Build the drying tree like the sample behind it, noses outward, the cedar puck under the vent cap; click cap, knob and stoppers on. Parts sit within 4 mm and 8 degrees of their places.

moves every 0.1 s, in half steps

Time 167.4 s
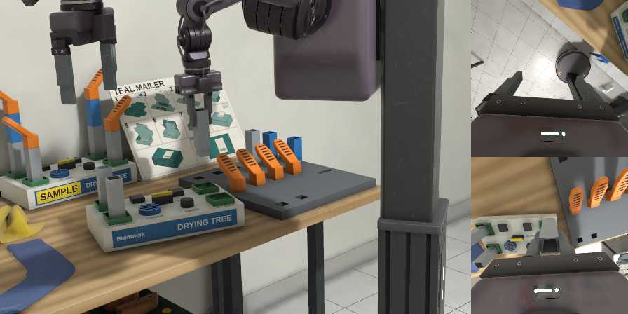C515 R473598692501600500590499544031e538504719 L443546526500600500534500594110e509462489

R509536424500506500500e467512492
R507540450500506500500
R507534475
R504524491500502502500
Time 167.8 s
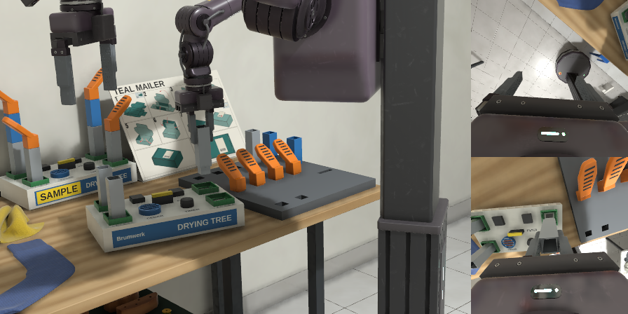C515 R474606682501600500591499541031e532507717 L443546526500600500534500594110e509462489

R504512499
R502502500
hold
hold
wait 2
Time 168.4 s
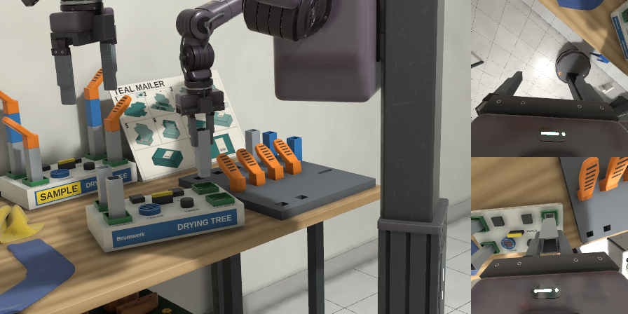C515 R474607682500600500591500541031e532508717 L443546526500600500534500594110e509462489

hold
R504500503
hold
hold
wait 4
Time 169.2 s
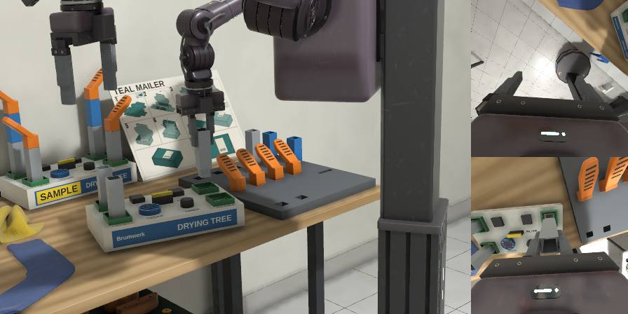C515 R474607683500600500591500541031e532508717 L443546526500600500534500594110e509462489

R502522498
R502544498
R502542500
R502526500
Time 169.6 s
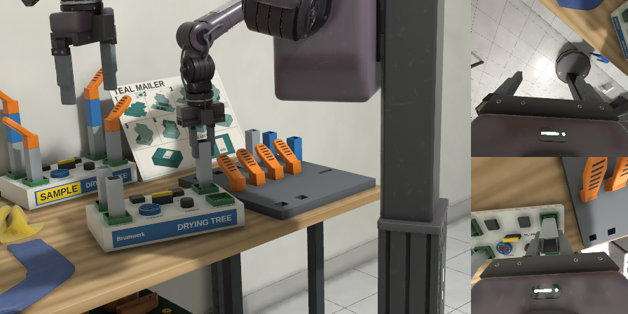C515 R474614682500600500591499541031e530511717 L443546526500600500534500594110e509462489

R502516500
R502516500
R502522500
R502530500
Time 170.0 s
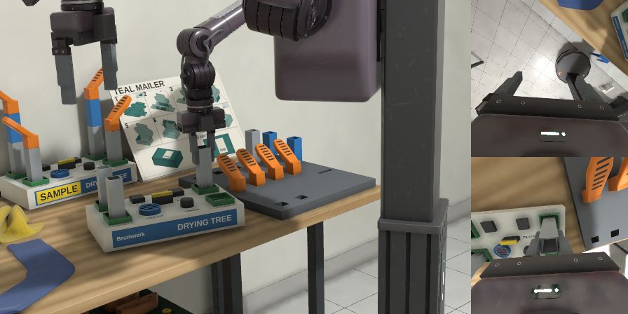C515 R474619682500600500591500541031e529513717 L443546526500600500534500594110e509462489

R502538500
R502540500e485512493
R502530500
hold
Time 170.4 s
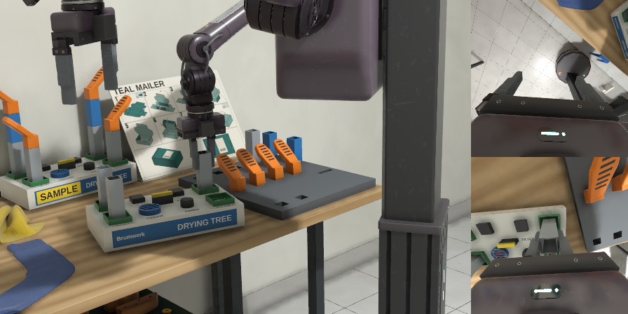C515 R474622682500600500591499541031e527514716 L443546526500600500534500594110e508462489

hold
hold
R502512500
R504504501500500500510
R502502500500500500509
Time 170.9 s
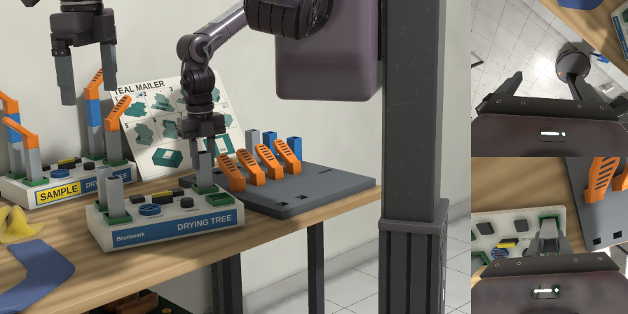C515 R474622682501600500591499541031e527514716 L443547526500600500534500594110e508462489

hold
hold
hold
hold
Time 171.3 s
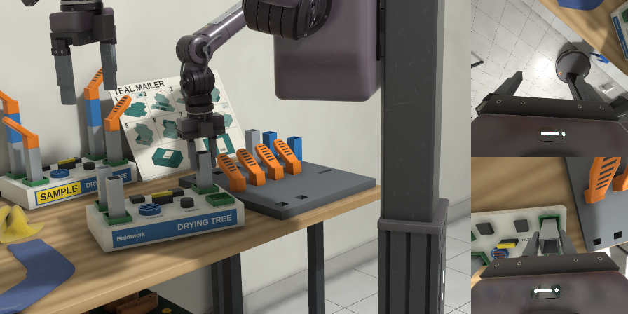C515 R474622682501600500591499541040e527514716 L443546526500600500534500594110e509462489

R504494501
R504472499
R504448501
R504426511
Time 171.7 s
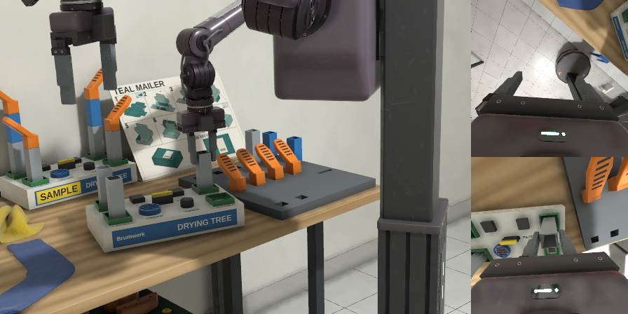C515 R474616683500600500591499541040e530512717 L443546526500600500534500594110e509462489

R510416524500498500500
R521438555500494500500
R530466583500492500503e560484515
R536488596498492500500
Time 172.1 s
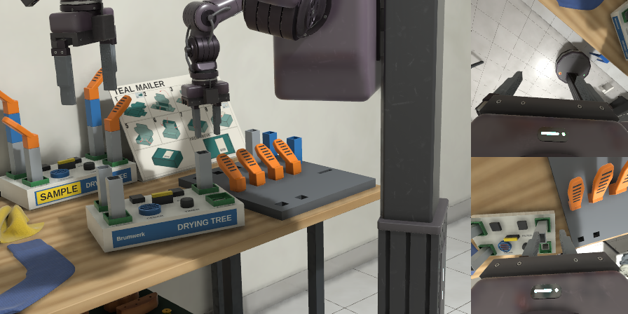C515 R478603694500600500590500544040e542507720 L443546526500600500534500594110e509462489

R533498599500492500500
R535504600500492500500
R533504597500490500500
R536502596502490500500
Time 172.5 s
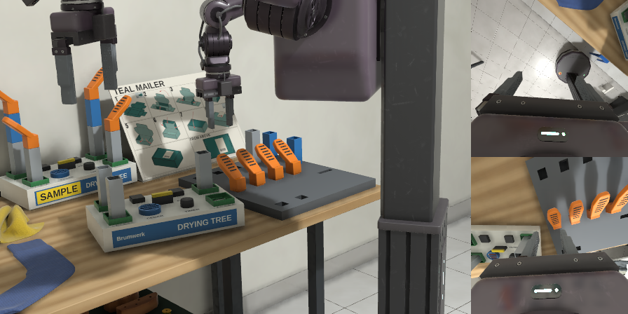C515 R485603716500600499586500550043e555509722 L443546527500600500534500594110e509462489

R536502596502490500500
R533502597500490500500
R533502597500490498500e510496500
R533502597502490500500
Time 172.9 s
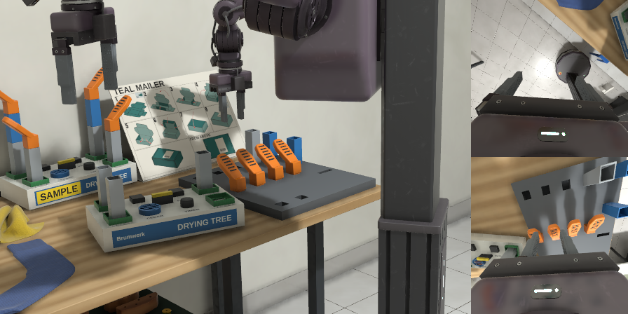C515 R493604738501600499582500557043e560510722 L443546527500600500534500594110e509462489

R532502595502492500500
R536506594502492500500
R534508595502490500500
R532518593500490500500
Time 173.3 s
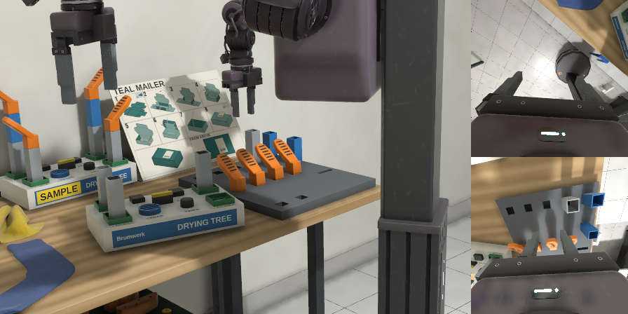C515 R500605760500600500578500562043e559511722 L443546527500600500534500594110e509462489

R529530587502492500500
R523540563502494500500e457530500
R514542537502496500500
R509534516
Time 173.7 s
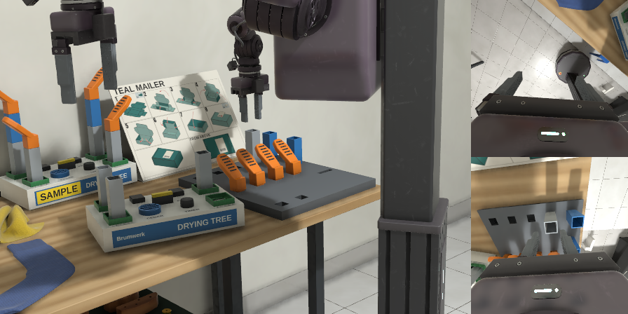C515 R505614775500600499575500566043e550516722 L443546527500600500534500594110e509462489

R503520505502498500500
R502508498
hold
R501498496
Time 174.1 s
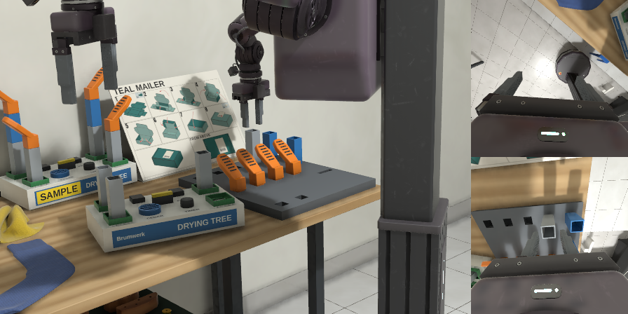C515 R506617776500600500574500567043e549517722 L443546527500600500534500594110e509462489

hold
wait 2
R501496496
R501496494
hold
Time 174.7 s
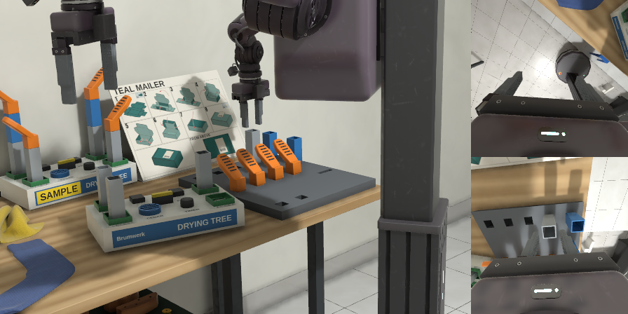C515 R505617775500600500575500567043e549517722 L443546527500600500534500594110e509462489

hold
hold
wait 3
R503512496
R501528496
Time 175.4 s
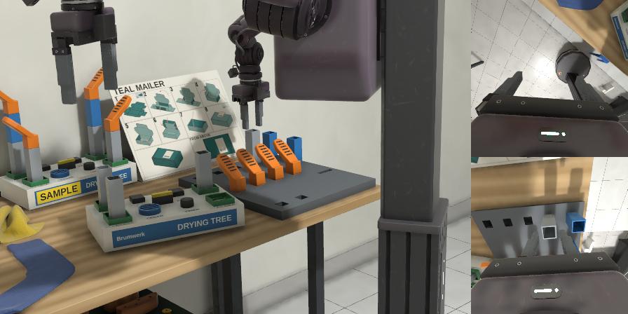C515 R506619775500600500575500567043e549518722 L443546527500600500534500594110e509462489

R500542498
R500550498
R500542498
R501528496
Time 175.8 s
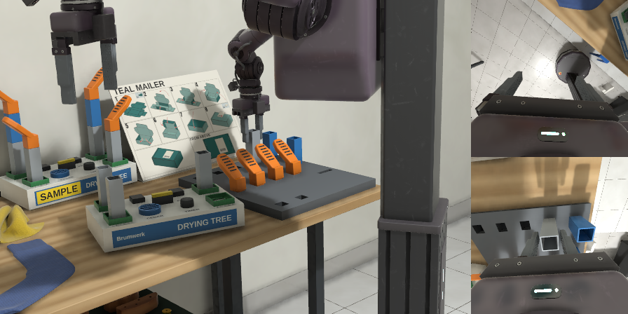C515 R505629775500600500574500567043e544523721 L443546527500600500534500594110e509462489

R503512496
hold
hold
R500498498500500500460
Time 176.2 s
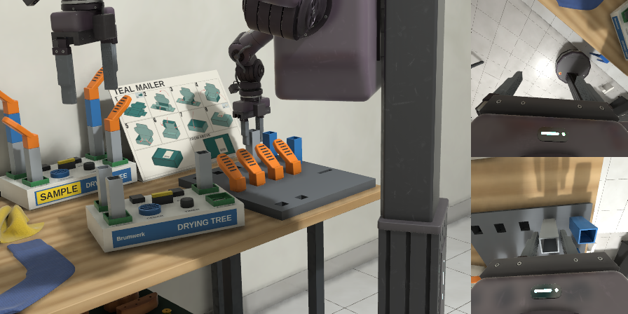C515 R505630775500600500575500567043e544524721 L443546527500600500534500594110e509462489

R500498498500500500460
R501498496500500500460
hold
R503496496500500500468
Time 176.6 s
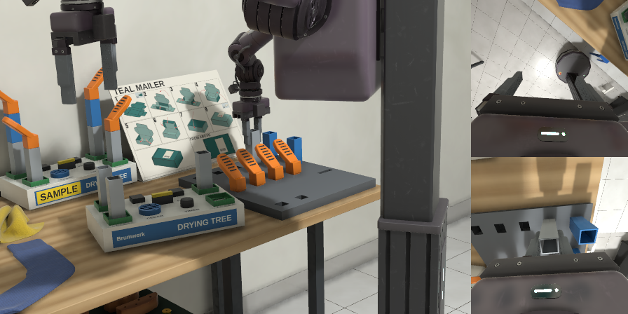C515 R505631775500600500575500567031e544524720 L443546527500600500534500594110e509462489

hold
R502494498
R500472498
R500446498
R502420498
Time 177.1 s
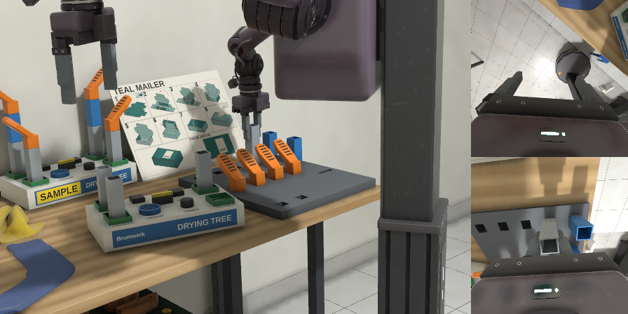C515 R505625775500600500575500567031e546521721 L443546527500600500534500594110e509462489

R501402494
R492398486500502500500
R480404476500504500500
R461420458498506500500
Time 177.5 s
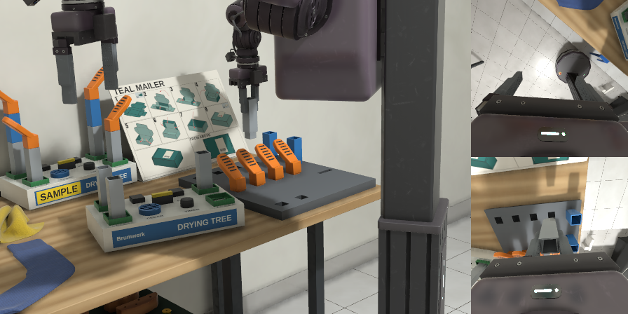C515 R504606774500600500575500566031e553512722 L443546527500600500534500594110e509462489

R445436441498506498500
R437450432500504498500
R438460426500506500500e480480496
R441468418500506500500e478482496
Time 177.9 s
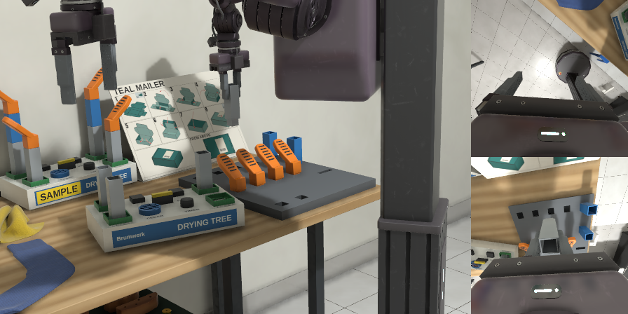C515 R490592759501600500578499562031e551508722 L443546527500600500534500594110e509462489

R446472415500506500500e481478494
R449478412500506502500e479476494
R453482408498508502500
R460484405498508500500e473482493
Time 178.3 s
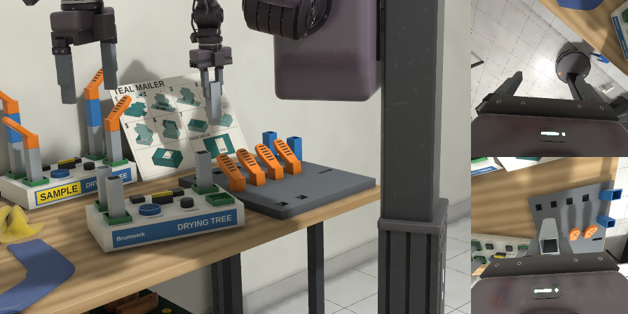C515 R478587740500600500582500558031e547504721 L443546527500600500534500594110e509462489

R469486403500508500500e475478491
R473484400500508500500e477480492
R484484398500508500500e479482492
R490484397498506500500e481482493
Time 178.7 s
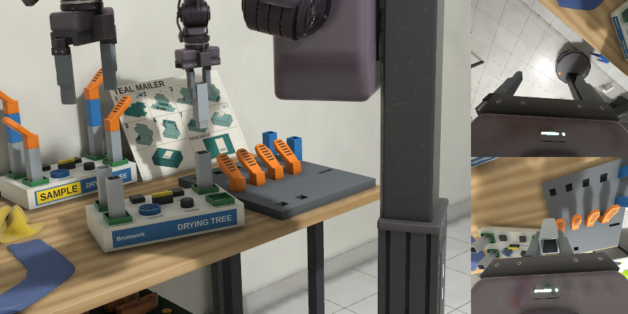C515 R471584718500600501585499553031e543499719 L443546526500600500534500594110e509462489

R498486398498506500500e477480490
R504486397500508500500e480474488
R512488397500508500500e480478488
R520492400498508500500e481486491
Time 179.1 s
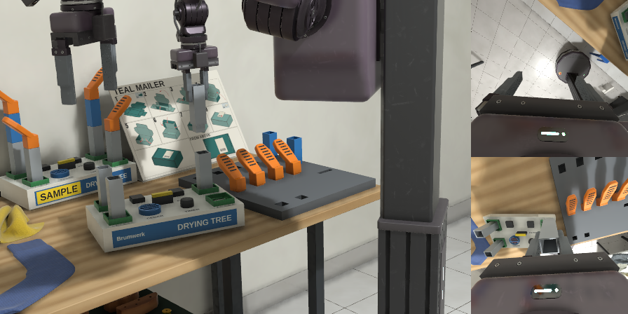C515 R472582695500600501588499548031e539494717 L443546526500600500534500594110e509462489

R524496401498506500500e476476486
R532502402498506500500e474478485
R537510405500506500500e472490487
R539524409500506500500e466502488
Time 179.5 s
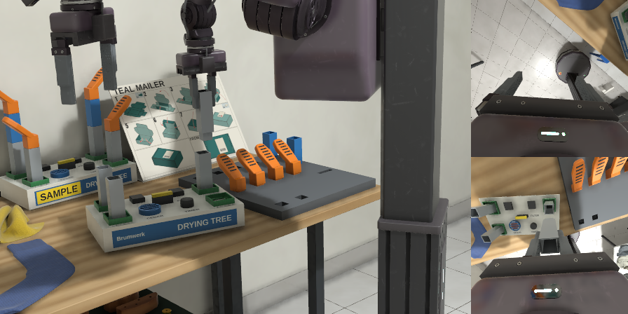C515 R478582673500600501590499544031e534491714 L443546526500600500534500594110e509462489

R539540418498506500500e459512489
R531564443498504500500e457524490
R520582467498504500500e460544495
R510578488e468548496
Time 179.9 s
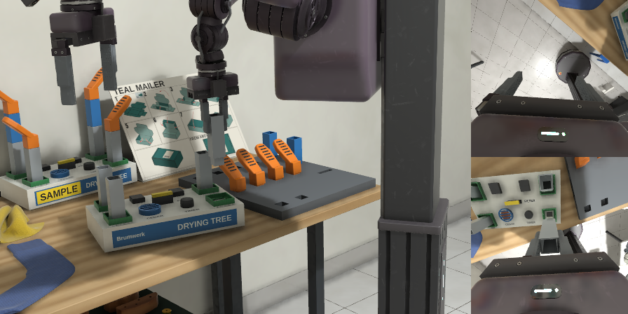C515 R484596659501600500591499541031e525496712 L443546526500600500534500594110e509462489

R502562498500500502500
R502542502
R504524501
R504510501
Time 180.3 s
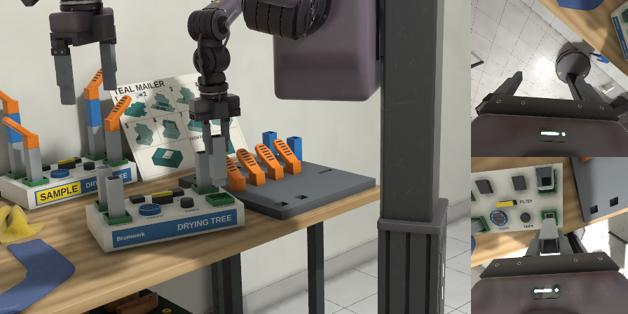C515 R484607659501600500591500541031e522502712 L443546526500600500534500594110e509462489

hold
hold
R502498500
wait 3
R504500503
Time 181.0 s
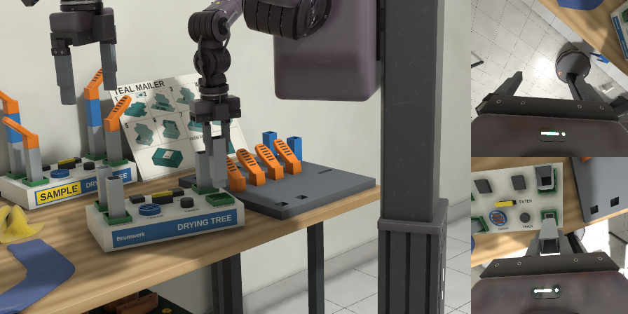C515 R484607659500600500591500541031e522502712 L443546526500600500534500594110e509462489

hold
hold
hold
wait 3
R502522500
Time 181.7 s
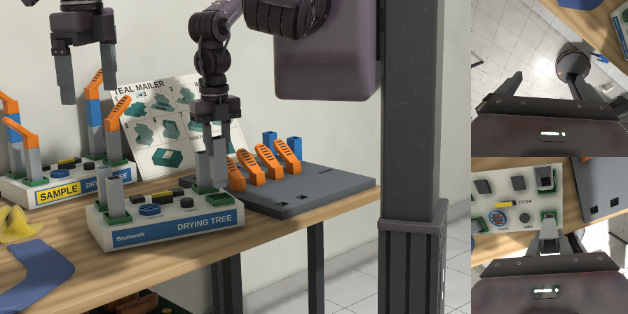C515 R484608660500600500591500541031e522502712 L443546526500600500534500594110e509462489

R502546500
R502542502
R502526502
R502516500
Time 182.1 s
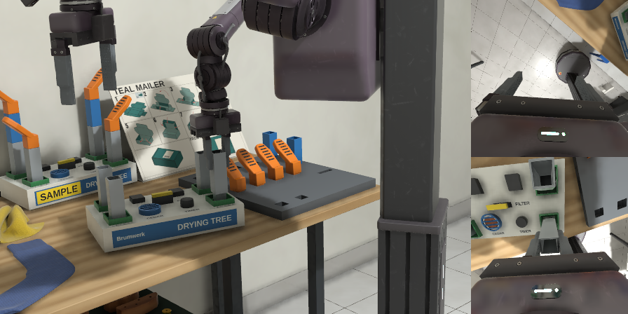C515 R484616660501600500591500541031e520507712 L443546526500600500534500594110e509462489

R502516498e496520499
R502522500e496530499
R502530500e496530499
R502536500
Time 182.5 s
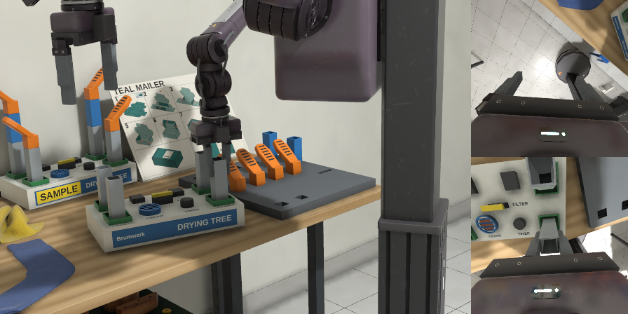C515 R484620660501600500591499541031e519512712 L443546526500600500534500594110e509462489

R502536500
R502524500
hold
hold
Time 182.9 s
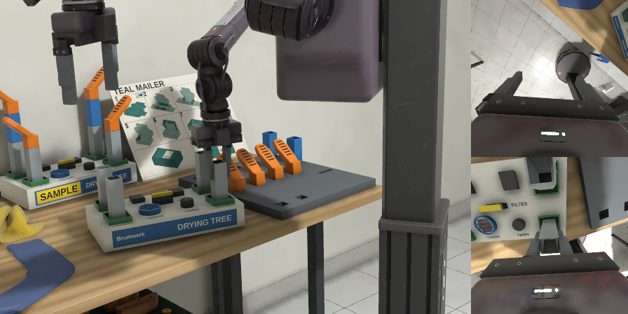C515 R484622660500600500591500541031e519513711 L444546526500600500534500594110e508462489

R502512500
R502504500500500500510
R502500500500500500509
hold
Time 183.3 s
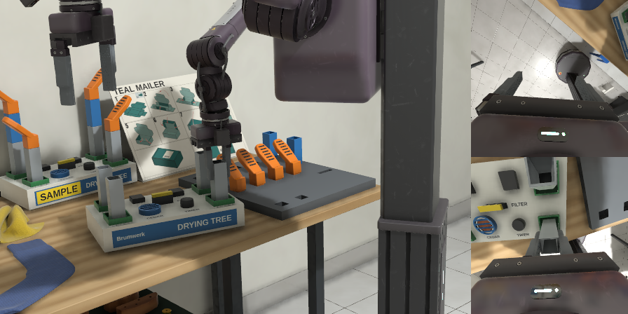C515 R484622660500600500591499541031e519513712 L443547526500600500534500594110e508463489

hold
R504496501
R504472501
R502446502
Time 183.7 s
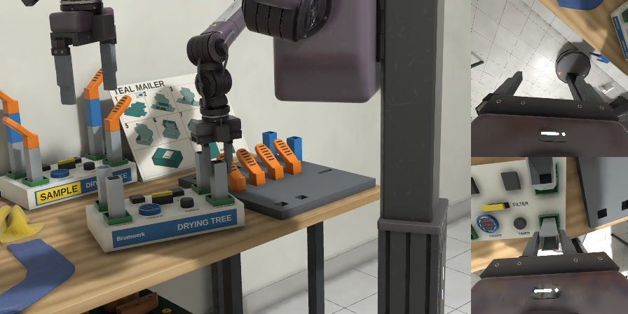C515 R484618660500600500591500541040e520512712 L443546526500600500534500594110e509463489

R499426516
R496420534500498500503e538456515
R490444565500496500500e549468519
R489478594500494500500e559488523
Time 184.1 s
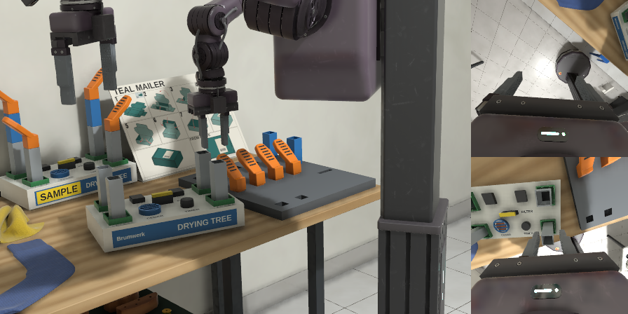C515 R483604668500600500591500542040e529504716 L443546526500600500534500594110e509462489

R491500608500494498500
R492506610500494500500
R501510608500492500500
R507512607500492500500
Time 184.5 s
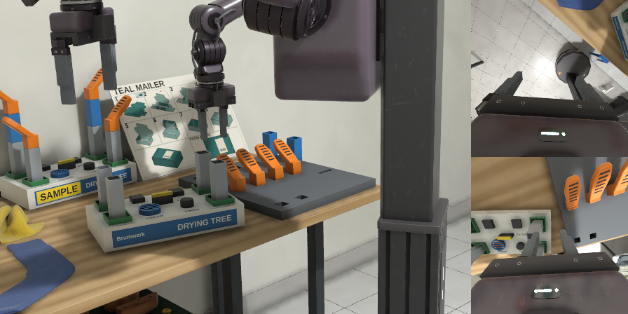C515 R481605692500600500588500547043e542505720 L443546527500600500534500594110e509462489

R514512604502492500500
R520512603502492502500
R530514603502492502500
R539514602500490500500
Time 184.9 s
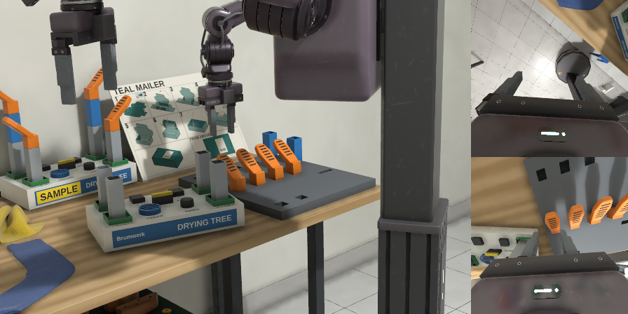C515 R487609718500600500585500553043e553508722 L443546526500600500534500594110e509462489

R544512597500490500500
R550512592502492500500e542524503
R560512586502492500500e541522497
R568514583502492500500
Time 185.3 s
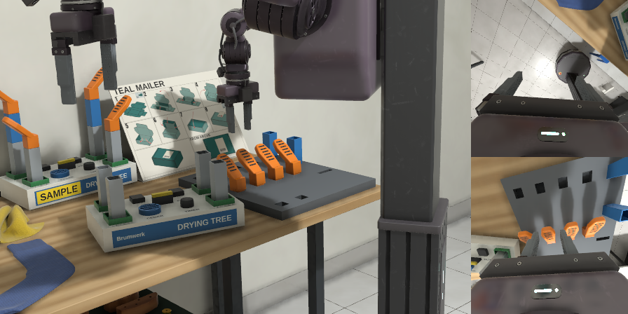C515 R498612739500600500581500559043e563513722 L443546527500600500534500594110e509462489

R571512578502490500500
R576510573500492500500
R581510569500492500500
R584512564502492500500
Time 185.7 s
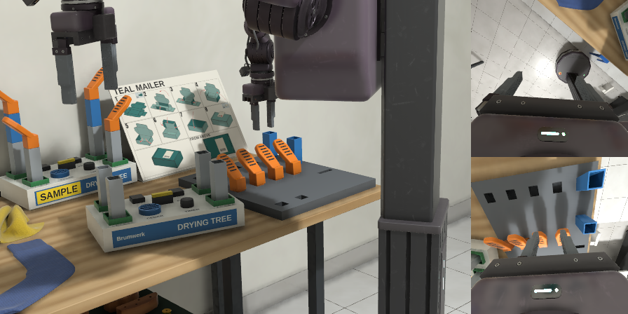C515 R513615753500600500578501563043e573515721 L443546527500600500534500594110e509462489

R589512559502494500500
R588512552502494500500
R574516540
R554520526500498500500
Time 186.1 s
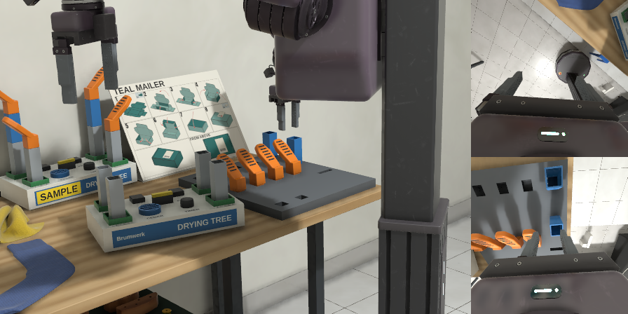C515 R532618765499600500575501566043e581517719 L443546527500600500534500594110e509462489

R532520514500498498500
R513516504
R504508499
hold
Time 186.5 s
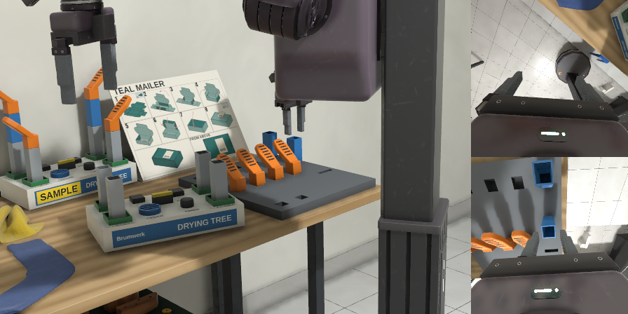C515 R536622768500600500574500567043e581518719 L443546527500600500534500594110e508462489

hold
R500498498
hold
hold
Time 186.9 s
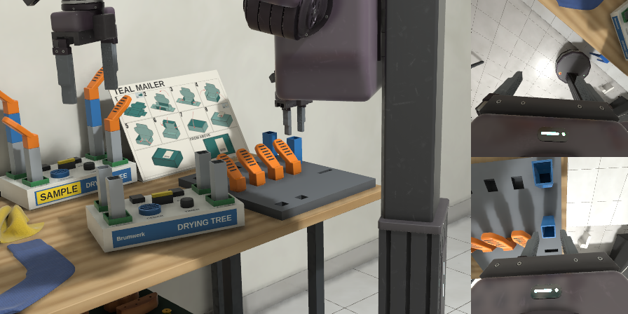C515 R536622768500600500574500567043e581518719 L443546527500600500534500594110e508462489

hold
hold
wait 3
R501496496
hold
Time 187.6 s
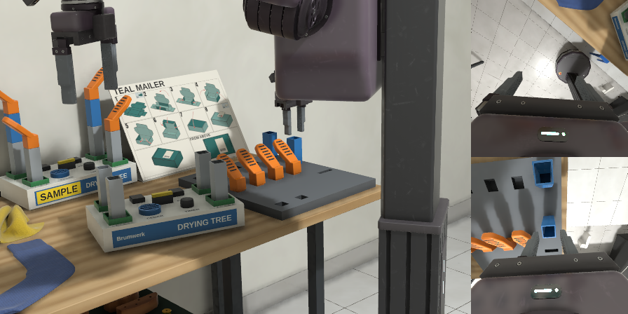C515 R536622767500600500574500567043e581518719 L443546527500600500534500594110e508462489

R501498496
hold
hold
R501512496
R501528496
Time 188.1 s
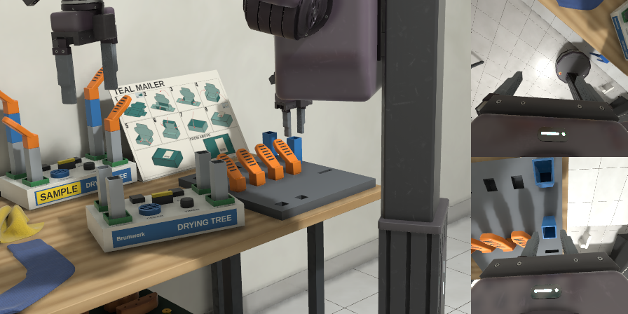C515 R536624767500600500574500567043e580518719 L443546527500600500534500594110e508462489

R500544498
R498552498
R501544496
R502528498
